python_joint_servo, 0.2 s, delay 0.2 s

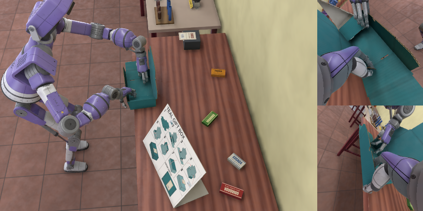R joints 62 52 -56 113 52 -49 -13, 482 -131 828, 24 -7 -97, 47 88 5, 78, tips 13 10 124, 21 104 125, 5 102 127, -12 90 120. L joints 80 22 -53 65 69 -79 -56, 569 104 810, 1 25 -97, -8 97 25, 27, tips 12 -44 123, 22 -55 124, 4 -117 121, -13 -107 121. Torso joints 426. Base. Camera 593 -1410 2399, 3 62 -79, 100 -8 -2
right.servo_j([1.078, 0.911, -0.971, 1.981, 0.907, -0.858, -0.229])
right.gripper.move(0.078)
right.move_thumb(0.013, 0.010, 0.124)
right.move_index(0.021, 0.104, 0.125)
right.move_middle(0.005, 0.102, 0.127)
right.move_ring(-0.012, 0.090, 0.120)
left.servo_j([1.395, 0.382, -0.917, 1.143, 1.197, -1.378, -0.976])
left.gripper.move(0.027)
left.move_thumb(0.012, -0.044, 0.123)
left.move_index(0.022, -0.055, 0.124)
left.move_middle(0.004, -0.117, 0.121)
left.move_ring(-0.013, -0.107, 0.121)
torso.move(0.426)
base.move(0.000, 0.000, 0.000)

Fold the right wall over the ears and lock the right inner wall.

right.servo_j([1.028, 0.787, -0.917, 2.001, 0.589, -1.025, 0.133])
right.move_ring(-0.016, 0.080, 0.124)
left.servo_j([1.401, 0.368, -0.942, 1.114, 1.170, -1.389, -0.970])
left.gripper.move(0.012)
left.move_thumb(0.012, -0.060, 0.116)
left.move_index(0.021, -0.046, 0.121)
left.move_middle(0.005, -0.106, 0.126)
